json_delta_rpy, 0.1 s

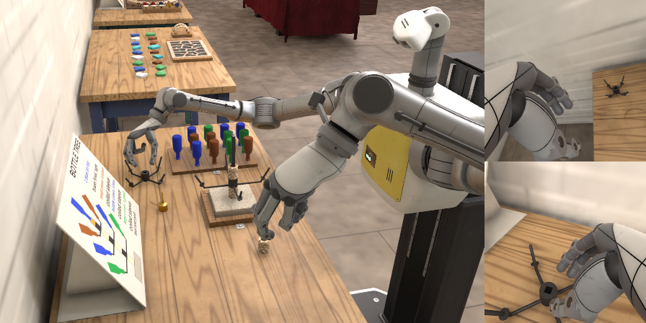R 732 -441 816, 0 47 -88, 100 0 0, 38, tips 14 23 134, 26 77 136, 7 78 135, -11 44 71. L 529 383 1127, 7 -16 -98, -91 -43 0, 43, tips 14 -21 134, 26 -80 136, 7 -80 135, -11 -44 71. Base. Camera 738 970 1577, -21 -85 -48, -97 23 1

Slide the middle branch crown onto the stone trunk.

{"right": {"position": {"x": 0.4, "y": 4.3, "z": -8.4}, "grip": 0.27, "thumb": {"thumb_x": 0.3, "thumb_y": 1.9, "thumb_z": 0.0}, "index": {"index_x": 0.0, "index_y": -3.9, "index_z": 0.0}, "middle": {"middle_x": 0.0, "middle_y": -2.2, "middle_z": 0.0}}}
